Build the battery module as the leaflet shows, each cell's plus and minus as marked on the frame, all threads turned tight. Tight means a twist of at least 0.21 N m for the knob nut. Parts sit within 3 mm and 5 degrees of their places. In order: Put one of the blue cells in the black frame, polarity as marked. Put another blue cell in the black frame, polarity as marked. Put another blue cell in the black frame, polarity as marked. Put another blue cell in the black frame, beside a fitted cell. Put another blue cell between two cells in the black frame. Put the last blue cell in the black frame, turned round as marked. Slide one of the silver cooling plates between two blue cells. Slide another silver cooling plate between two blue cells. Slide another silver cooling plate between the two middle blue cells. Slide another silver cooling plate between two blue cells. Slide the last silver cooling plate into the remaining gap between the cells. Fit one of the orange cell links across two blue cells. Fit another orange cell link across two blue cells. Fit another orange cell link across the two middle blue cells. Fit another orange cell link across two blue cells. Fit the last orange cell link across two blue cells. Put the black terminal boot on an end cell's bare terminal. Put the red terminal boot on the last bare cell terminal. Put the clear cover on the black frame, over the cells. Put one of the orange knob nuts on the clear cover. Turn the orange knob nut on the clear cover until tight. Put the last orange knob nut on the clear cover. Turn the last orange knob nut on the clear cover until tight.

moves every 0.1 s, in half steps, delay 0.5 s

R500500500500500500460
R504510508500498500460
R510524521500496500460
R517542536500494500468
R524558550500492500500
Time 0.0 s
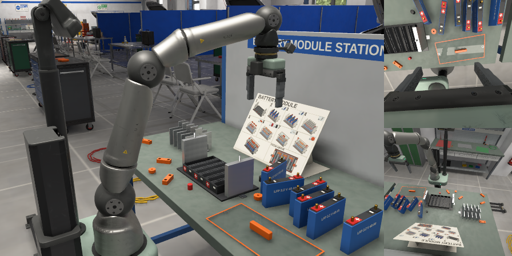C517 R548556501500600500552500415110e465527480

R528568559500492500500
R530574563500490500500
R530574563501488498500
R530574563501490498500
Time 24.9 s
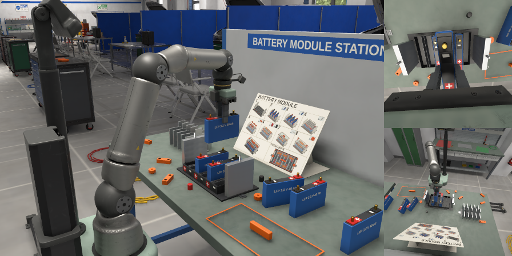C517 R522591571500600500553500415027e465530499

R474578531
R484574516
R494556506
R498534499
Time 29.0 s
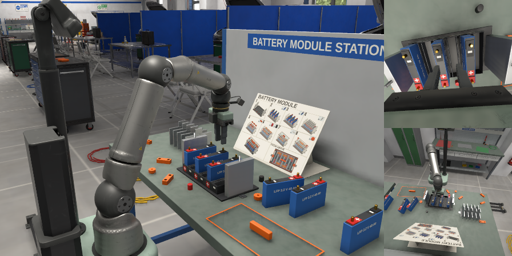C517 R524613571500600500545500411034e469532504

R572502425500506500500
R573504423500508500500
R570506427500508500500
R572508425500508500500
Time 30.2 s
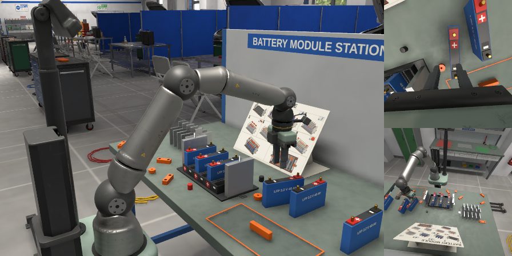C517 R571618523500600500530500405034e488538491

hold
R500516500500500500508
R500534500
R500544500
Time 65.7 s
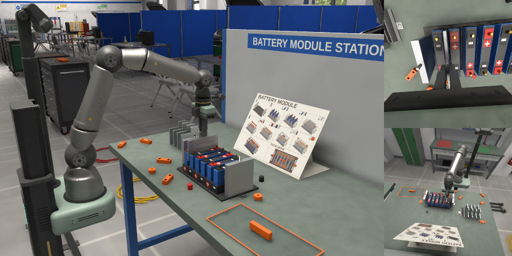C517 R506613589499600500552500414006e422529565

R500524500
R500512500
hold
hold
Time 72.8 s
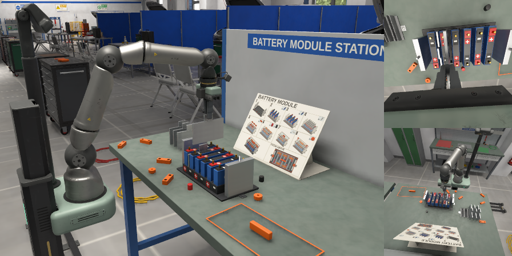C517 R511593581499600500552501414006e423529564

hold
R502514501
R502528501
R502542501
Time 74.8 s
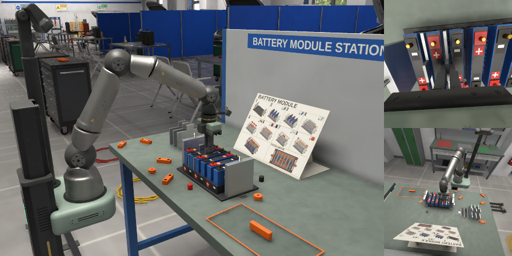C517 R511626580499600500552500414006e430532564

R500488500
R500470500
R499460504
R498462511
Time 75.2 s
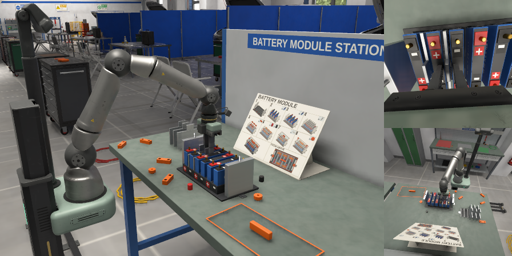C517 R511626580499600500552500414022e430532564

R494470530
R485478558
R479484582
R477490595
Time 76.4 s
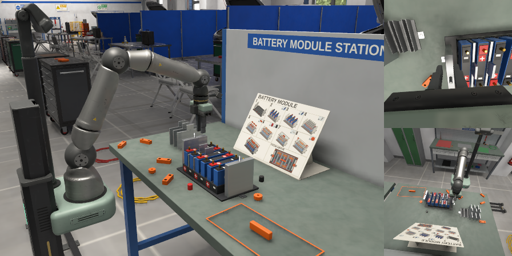C517 R503614612499600500552500414022e426531572

R476504597
R478506591
R483510573
R488514547
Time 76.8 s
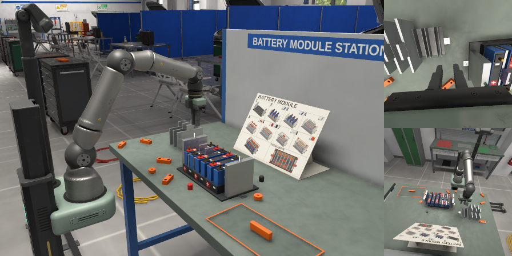C517 R498614635499600500552500414022e428534580

R493512524
hold
hold
R500500500
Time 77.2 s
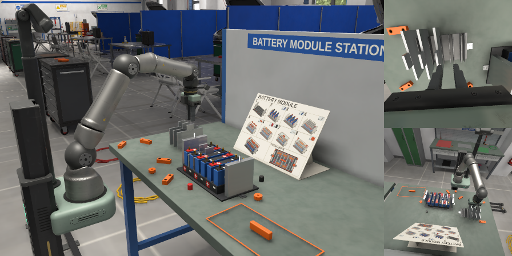C517 R493615656499600500552500414022e431540591

hold
R500508500
R502520501
R503530499
R500534500
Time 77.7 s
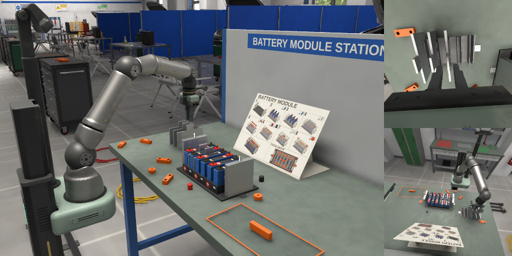C517 R491616661500600500552500414022e432542595

R500532500
R500526500
R498518499
R500508500
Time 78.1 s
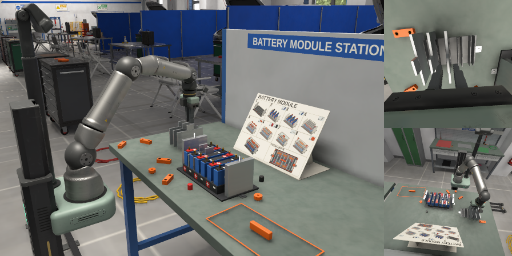C517 R492619661499600500552500414022e432542595

hold
R500500500
hold
R500500500500500500478
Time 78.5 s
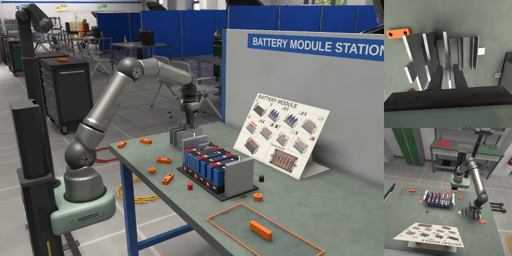C517 R492626661499600500552500414022e434543596

hold
hold
hold
R500488500
R500470500
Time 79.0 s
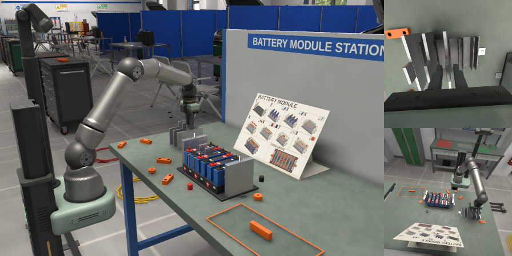C517 R492627661499600500552500414022e434544596

R500450500
R500434500
R502424494
R505418482
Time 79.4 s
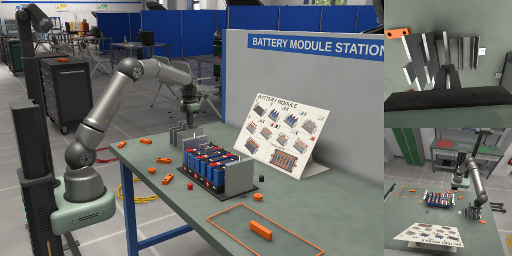C517 R492626661499600500552500414006e434544596

R511420462
R517428439
R522440421
R526454411
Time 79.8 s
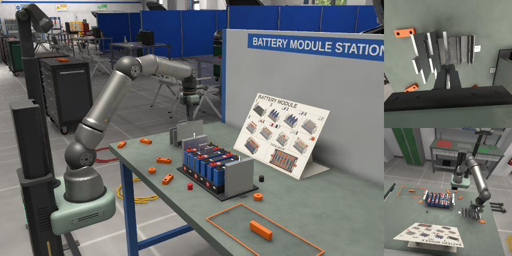C517 R492614661500600500552500414006e432542595

R526464407
R526472404
R527476402
R527478402
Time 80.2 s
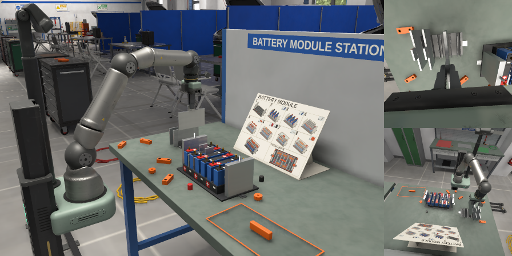C517 R495597650500600500552500414006e429538589

R527478402
R527478402
R529478404
R530480402
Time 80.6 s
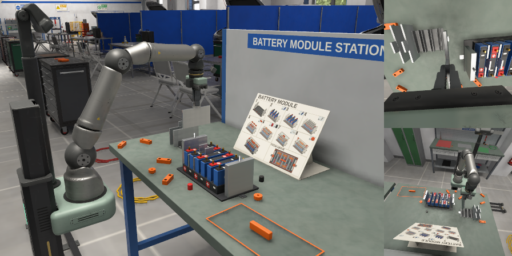C517 R500590629499600500552500414006e426533579

R528486401
R525494401
R526510404
R526532411
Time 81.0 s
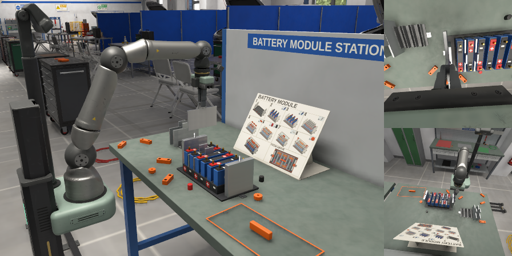C517 R507585607499600500552501414006e424531572

R521554430
R514568454
R507564476
R502548489
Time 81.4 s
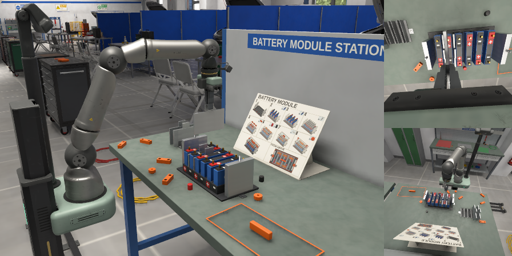C517 R513583585499600500552500414006e425530566

R499528497
R499510502
hold
hold
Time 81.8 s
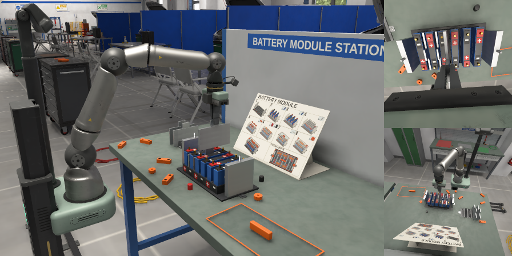C517 R517596571499600500552501414006e427531562

hold
R500514500
R502530501
R502542501
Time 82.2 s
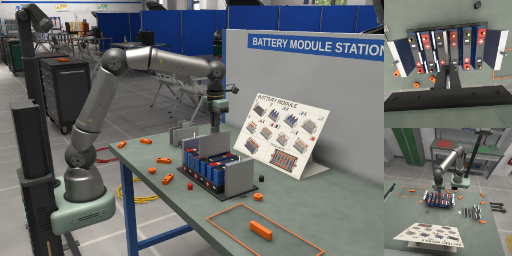C517 R517601571499600500552500414006e428531562

R500550500
R500550500
R500544500
R500536500
R500530500
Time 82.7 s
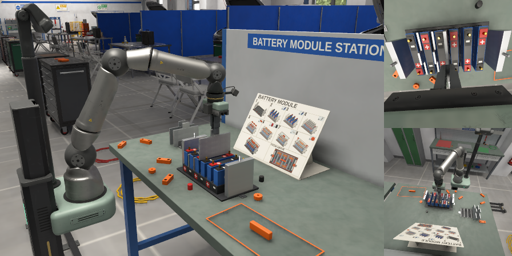C517 R517604571499600500552500414006e428532562

R498532499
R500534500
R500532500
R500524500
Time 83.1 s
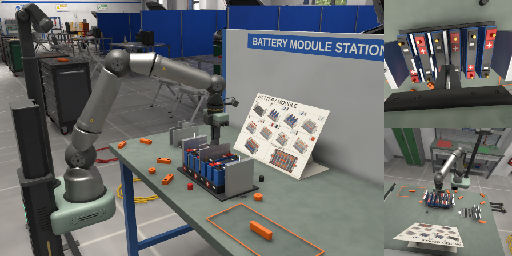C517 R517615571499600500552500414006e430533562

R500512500
R500504500
hold
hold
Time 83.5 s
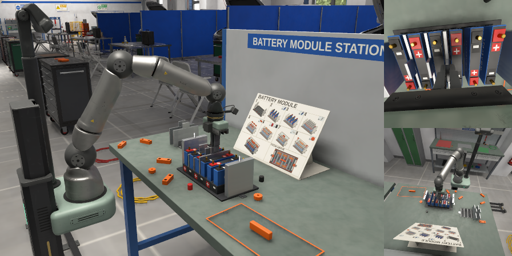C517 R517623571499600500552500414006e432534562

R500502500500500500516
hold
hold
hold
R500488500
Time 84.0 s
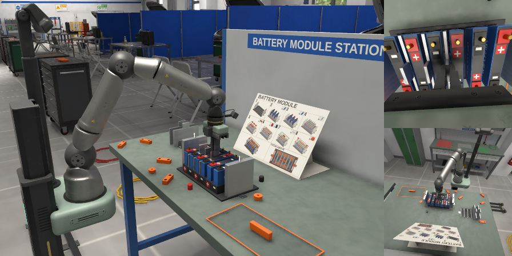C517 R517626571499600500552500414006e434534562

R500470500
R499462502
R497464508
R492470526
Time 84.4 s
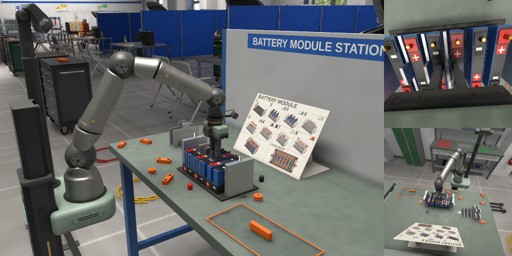C517 R517626571499600500552500414022e434534562

R483478554
R478484576
R473490590
R469494597
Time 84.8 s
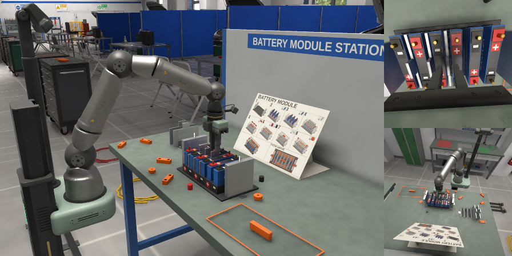C517 R517620571499600500552500414022e432533562

R467496599
R470496598
R471498596
R470498598
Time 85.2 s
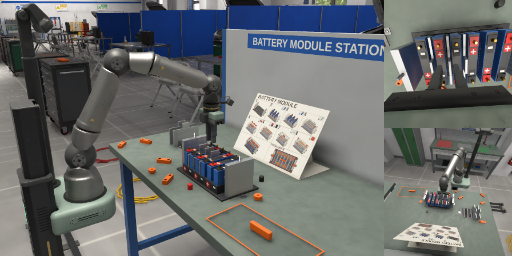C517 R513615584500600500552500414022e429532565

R470496598
R470498598e507510526
R470500598
R469498597
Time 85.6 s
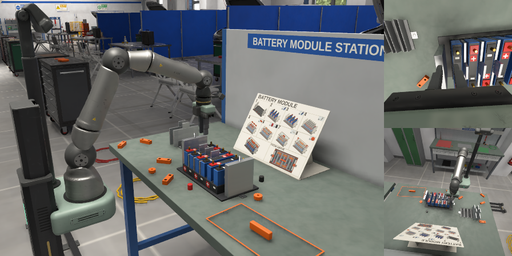C517 R506614607499600500552500414022e426532571

R468498599
R470500598
R470502598
R472504592
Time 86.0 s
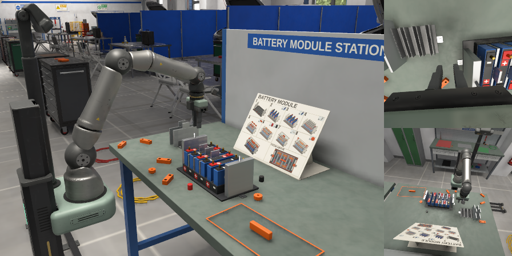C517 R499614628499600500552500414022e427533578

R473506583
R480510566
R487512544
R493510524
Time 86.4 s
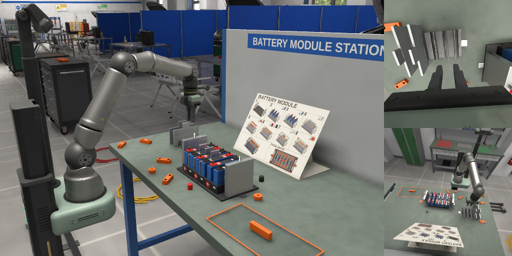C517 R492614651499600500552500414022e429537587

hold
R499502502
hold
hold
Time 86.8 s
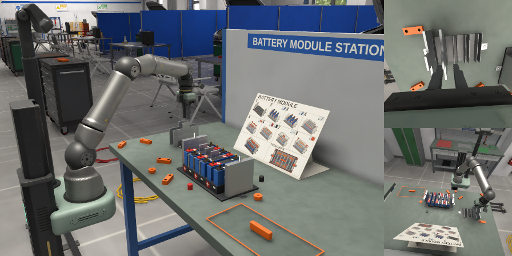C517 R487615667499600500552500414022e431543597

R501512498
R501526498
R502534501
R500534500
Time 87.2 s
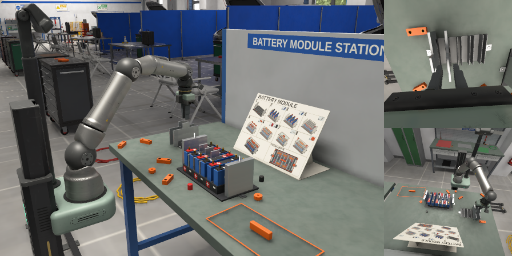C517 R486617669499600500552500414022e431544599

R500530500
R500524500
R500514500
hold
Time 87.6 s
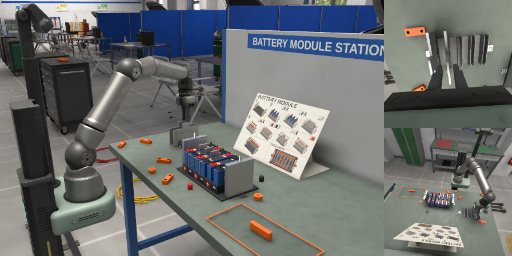C517 R487620669499600500552500414022e432544599

hold
hold
R500500500500498500478
hold
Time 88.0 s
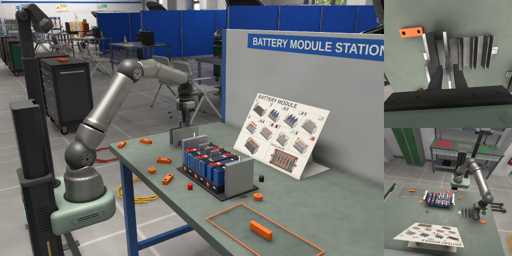C517 R487626669499600500552500414022e433545600

hold
hold
hold
hold
R500496500
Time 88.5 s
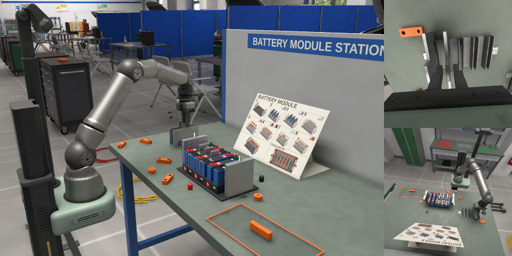C517 R487627669500600500552500415022e433546600

R500478500
R500456500
R499438502
R501426498
R506416484
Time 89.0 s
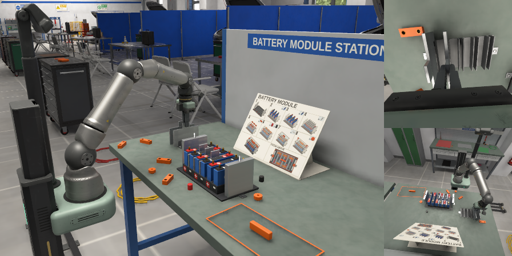C517 R487627669500600500553500415006e433546600

R512412465
R520422441
R527438420
R531454407
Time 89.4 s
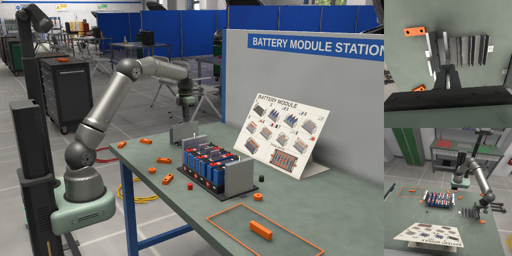C517 R486618669499600500552500415006e432544599

R531466403
R534474400
R535478398
R535480398
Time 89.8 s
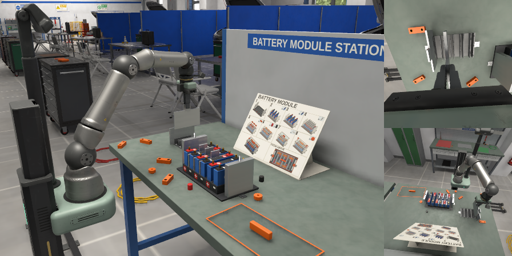C517 R489600662500600500553500415006e429540594

R534482400
R534480400
R534482400
R535482398
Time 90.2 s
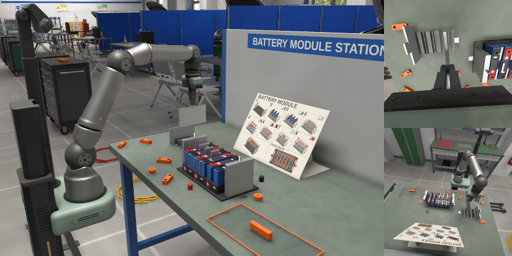C517 R496591640499600500553500415006e426534583

R535482398
R535482398
R533484397
R535490398
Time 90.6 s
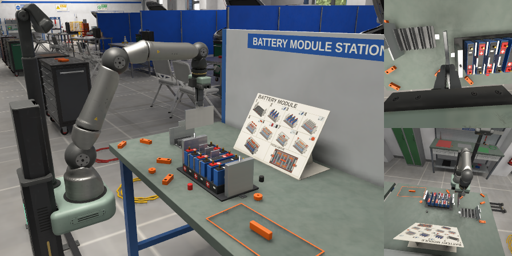C517 R504587617499600500553500415006e425532574

R534500400
R531522403
R529542411
R524562436
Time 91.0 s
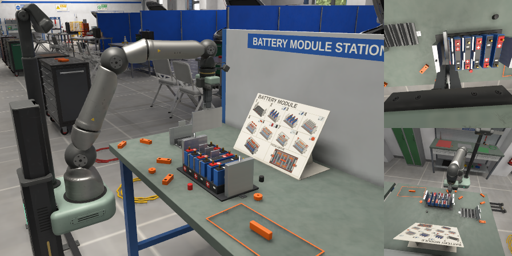C517 R512583595499600500553501415006e426531568

R514572461
R505560482
R502542494
R500522500
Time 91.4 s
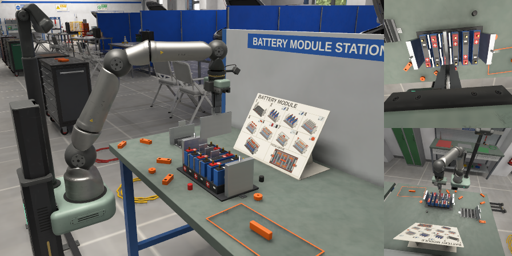C517 R519584572499600500553501415006e430532562

hold
hold
R500498500500502500500
hold
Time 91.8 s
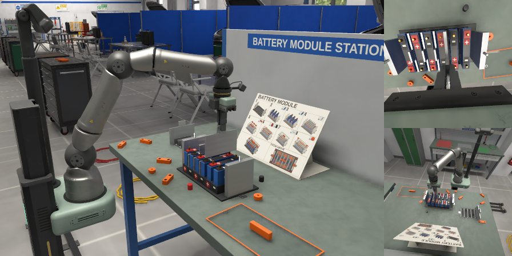C517 R523598562499600500552500415006e433534559

R500506500
R502520501
R502536501
R500548500
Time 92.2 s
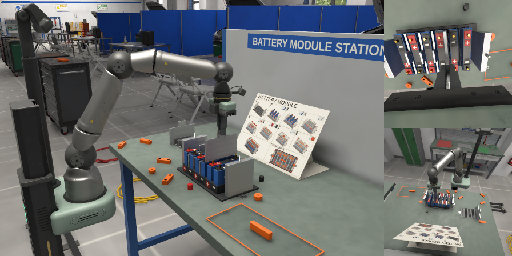C517 R523601562499600500552500415006e433534559

R500550500
R500548500
R499540502
R497532501
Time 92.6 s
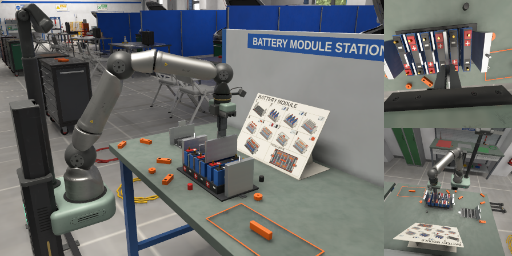C517 R523603562499600500552500414006e433534559

R500530500
R501534498
R500534500
R500528500
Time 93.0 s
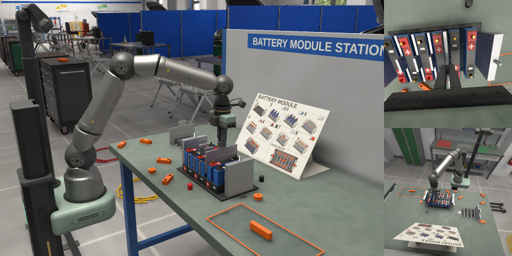C517 R523614562499600500552500414006e435535560

R500518500
R500508500
hold
hold
